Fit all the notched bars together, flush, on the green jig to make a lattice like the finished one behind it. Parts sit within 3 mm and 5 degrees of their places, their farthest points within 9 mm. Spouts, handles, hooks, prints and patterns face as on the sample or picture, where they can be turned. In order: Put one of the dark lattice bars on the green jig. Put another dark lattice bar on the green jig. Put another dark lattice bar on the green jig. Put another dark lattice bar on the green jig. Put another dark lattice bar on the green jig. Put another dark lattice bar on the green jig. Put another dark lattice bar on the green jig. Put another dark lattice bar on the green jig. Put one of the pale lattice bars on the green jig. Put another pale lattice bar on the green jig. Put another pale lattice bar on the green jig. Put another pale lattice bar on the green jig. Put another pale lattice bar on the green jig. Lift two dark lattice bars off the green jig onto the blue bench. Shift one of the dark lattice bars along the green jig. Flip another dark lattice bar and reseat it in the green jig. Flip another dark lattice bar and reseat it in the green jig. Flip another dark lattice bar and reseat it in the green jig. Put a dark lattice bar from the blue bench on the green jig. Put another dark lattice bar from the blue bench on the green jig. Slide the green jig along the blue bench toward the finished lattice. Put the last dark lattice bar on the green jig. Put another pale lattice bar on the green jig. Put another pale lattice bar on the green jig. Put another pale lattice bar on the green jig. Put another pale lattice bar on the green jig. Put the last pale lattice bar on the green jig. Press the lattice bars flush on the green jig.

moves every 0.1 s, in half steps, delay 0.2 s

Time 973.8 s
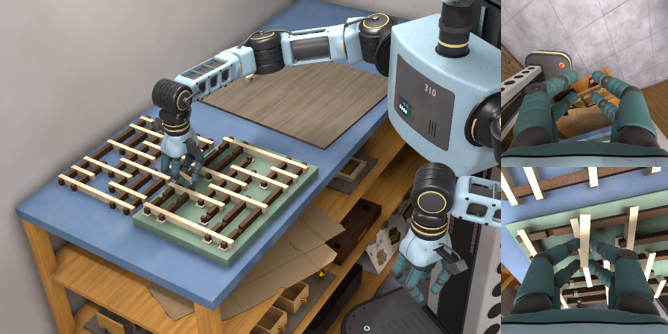C537 R444761585501600501569498572006t518489631i519512631m481511631r481488631e496711641 L561744477499600500412499453020t519518631i519482631m481482631r481518631e636700462

R485512476499488502500
R490508489
R497504498501496503500
hold
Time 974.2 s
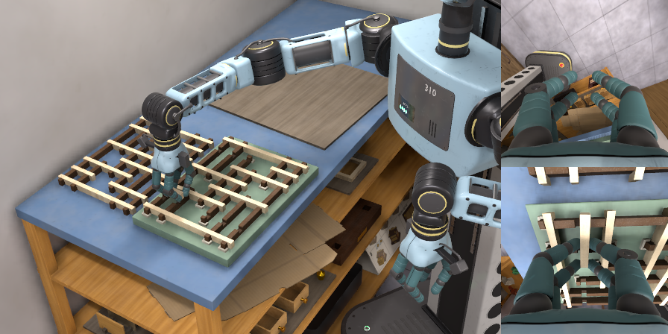C537 R440763576501600500559499581006t518489631i519512631m481511631r481488631e495710629 L561744477499600500412499453020t519518631i519482631m481482631r481518631e636700462

hold
R501498503499500502500
hold
hold
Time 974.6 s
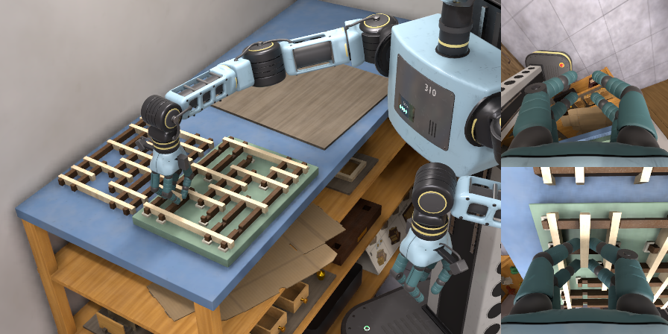C537 R439764576500600501557499582006t518489631i519512631m481511631r481488631e496710628 L561744477499600500412499453020t519518631i519482631m481482631r481518631e636700462

R502502501498498499500t500514493i500476487m500477487r500522488
R504506500498496499500t500521488i500467478m500467478r500532479
R504510500t500523488i500465477m500465476r500534478
R504512500500496500500t500522488i500465476
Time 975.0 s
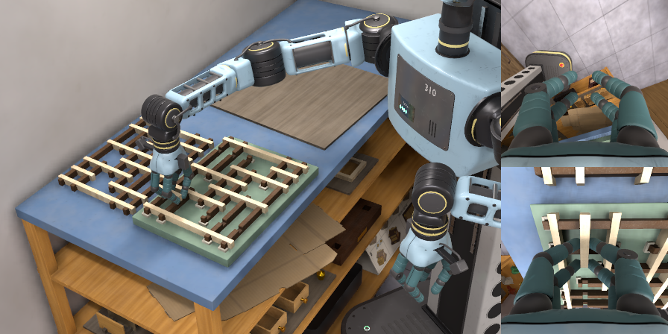C537 R439764576500600500557500582006t518489631i519511631m481511631r481488631e495710628 L561744477499600500412499453020t519518631i519482631m481482631r481518631e636700462

R502514501r500533478
R502514501
R501514503
R502514504
